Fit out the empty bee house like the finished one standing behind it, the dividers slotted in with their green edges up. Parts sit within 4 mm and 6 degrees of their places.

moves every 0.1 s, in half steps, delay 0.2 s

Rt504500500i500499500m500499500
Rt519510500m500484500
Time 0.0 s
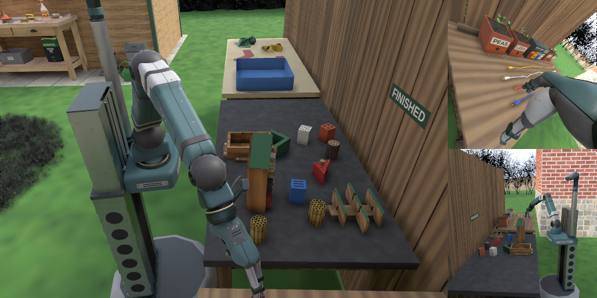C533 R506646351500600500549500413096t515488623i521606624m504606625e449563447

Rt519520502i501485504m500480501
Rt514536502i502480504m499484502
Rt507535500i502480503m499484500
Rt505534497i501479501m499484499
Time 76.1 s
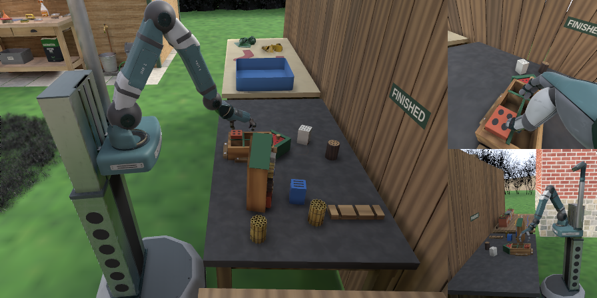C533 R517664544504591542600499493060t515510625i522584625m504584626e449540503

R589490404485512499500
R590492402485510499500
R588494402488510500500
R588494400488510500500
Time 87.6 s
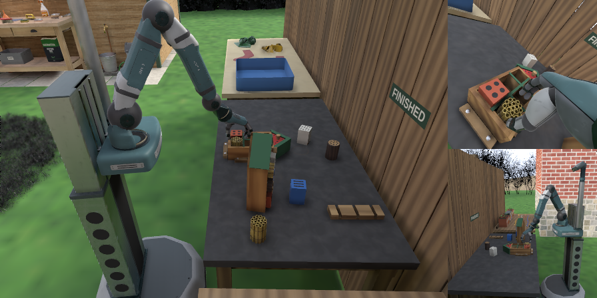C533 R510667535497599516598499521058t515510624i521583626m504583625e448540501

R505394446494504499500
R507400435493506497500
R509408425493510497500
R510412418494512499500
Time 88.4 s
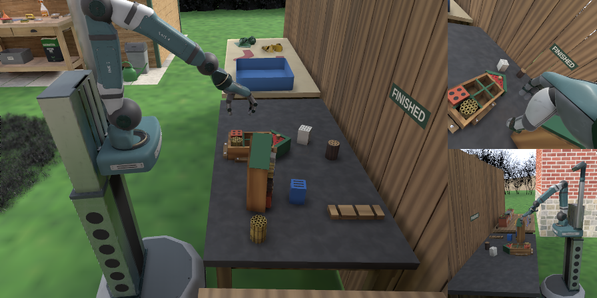C533 R512626510501600507599498511058t515510624i521583626m504583625e411529485

R516446389492520500500
R515460383492520500500
R514480377490520500500
R515498372490518500500
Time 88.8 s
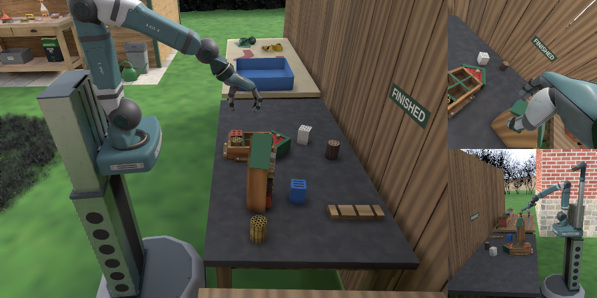C533 R515613489502600502600498498058t515510624i521583626m504583625e403529484

R515520374488518500500
R516538378490516502500
R513554385490514502500
R512566389490512502500
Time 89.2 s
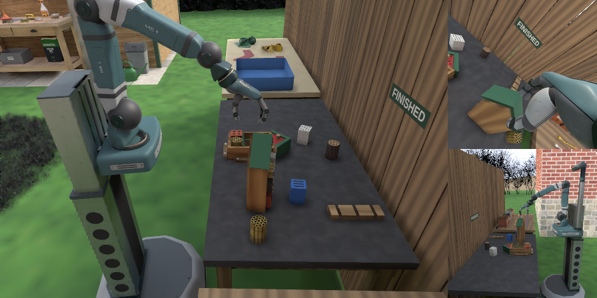C533 R517614465501600495599498485058t515510624i521583626m504583625e406529485

R511576396490510502500
R510582400490510502500
R509586404492508502500
R508590409492508502500
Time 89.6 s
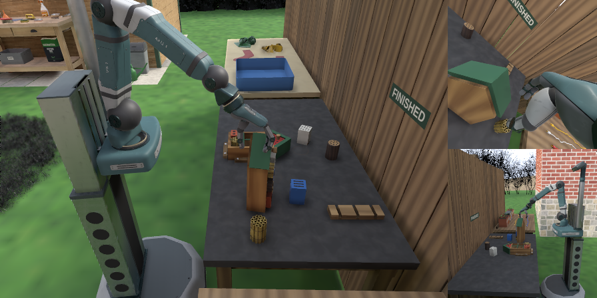C533 R520627443498599489597499477058t515510624i521583626m504583625e419529481

R509596414492506502500
R508600421493504504500
R505598436495504503500
R503594453496504501500
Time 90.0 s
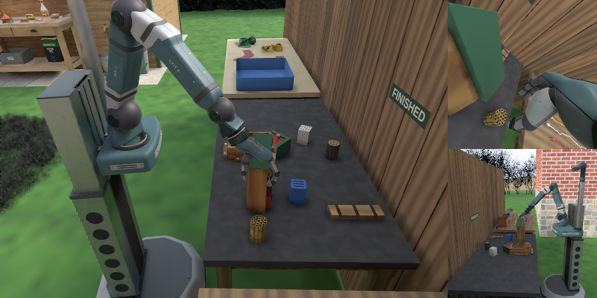C533 R522646426496599484596500472058t515510624i521583626m504583625e435534471

R502574471
R501548485
R499524494
hold
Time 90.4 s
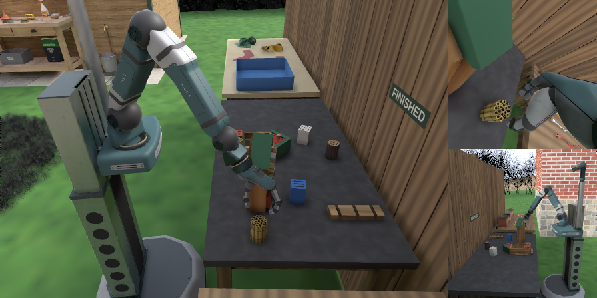C533 R522663417494598482595500470058t515510624i521583626m504583625e448541461

R498502500
hold
Rt500498500i500503500m500503500
R500514500
R498532500t500498500
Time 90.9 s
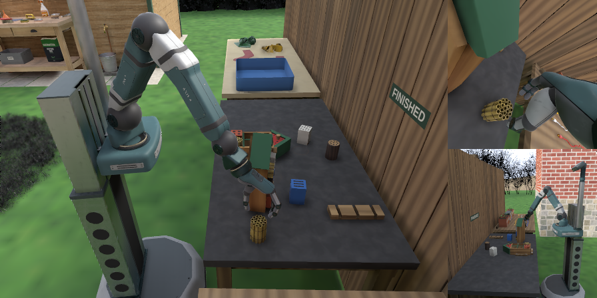C533 R522664417494598482595500470058t515510624i521583626m504583625e450543460

R498550500
R500560500
R500550502
R500532502
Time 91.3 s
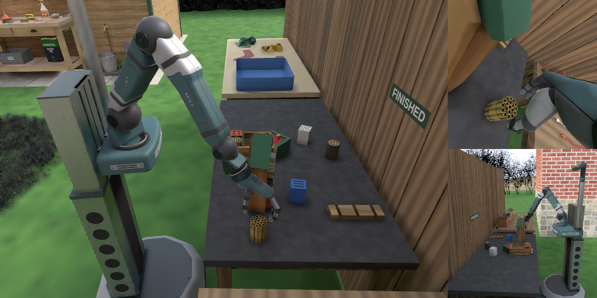C533 R522670417494598482595500470063t515508624i521586626m504586625e454546458

R498514500
hold
R500500500
hold
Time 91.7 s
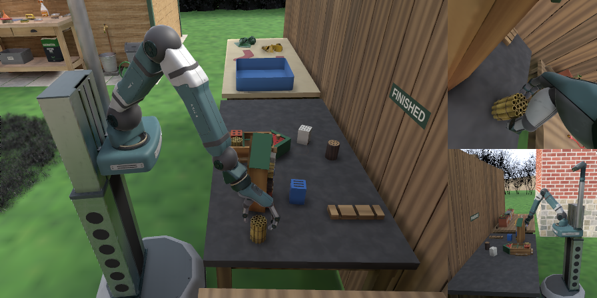C533 R522678417494598482595500470063t515508624i521586626m504586625e458550455

Rt500504500i500497500m500496500
Rt500506500i500496500m500495500
Ri500495500m500495500
Rt500505500i500495500m500495500
Rt500504500i500495500m500495500
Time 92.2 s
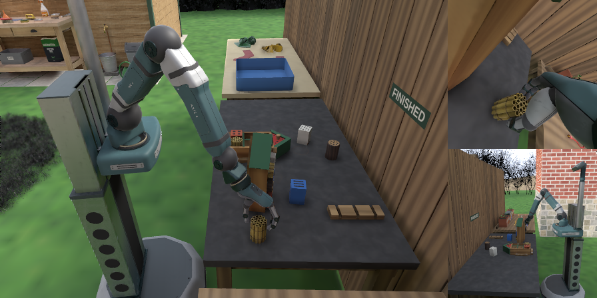C533 R522678417494598482595500470056t515512624i521583626m504582625e458550455

Rt500504500i500495500m500495500
Rt500499500i500499500m500495500
Rt500502500i500499500m500499500
Rt501507499i500497499
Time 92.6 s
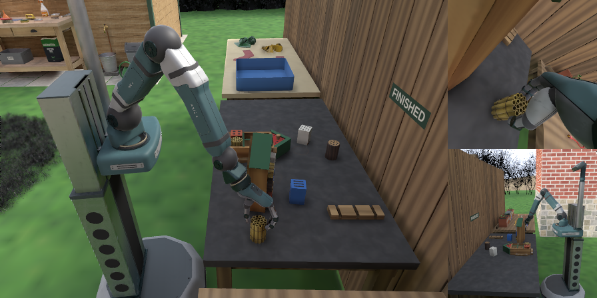C533 R522678417494598482595500470048t515514624i521579626m504577625e458550455

Rt501510499i500495499m500500499
R500500500498498500500t501508499m500499499
R502500500494492501500t500508499i500494499m500496499
R502502500486482503500i500494500
